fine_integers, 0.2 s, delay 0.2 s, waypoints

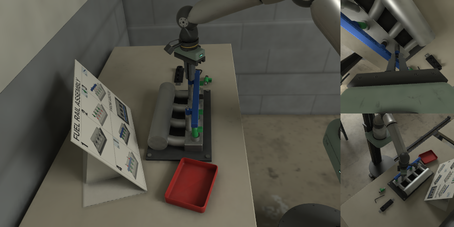R 604 -217 147, 0 -1 -100, 75 -66 1, 8. Camera 542 708 729, 12 -77 -63, -99 -10 -8
60354,-21699,14727,28541,12975,-9,840

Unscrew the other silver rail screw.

60333,-21620,14748,19549,24555,-35,0
